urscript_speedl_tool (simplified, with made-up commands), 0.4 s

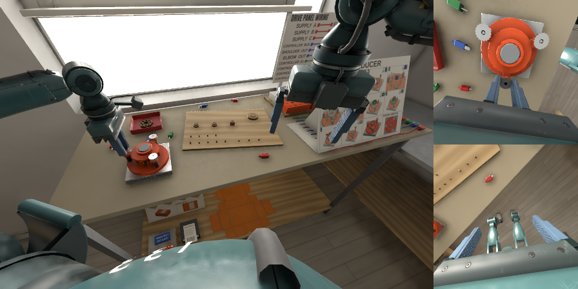R 181 205 260, 0 100 0, 97 0 -26, 110. L -285 336 342, 0 100 0, 20 0 -98, 23. Base. Camera 424, 0 68 73, 100 0 0

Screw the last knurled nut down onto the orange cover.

right: speedl(in_tool([0.000, 0.000, 0.000, 0.00, 0.00, 0.00]), a=5)
right: rq_move(0)
left: speedl(in_tool([-0.001, 0.002, 0.012, 0.00, 0.00, 0.00]), a=5)
left: rq_move(210)
set_base([0.000, 0.000, 0.000])
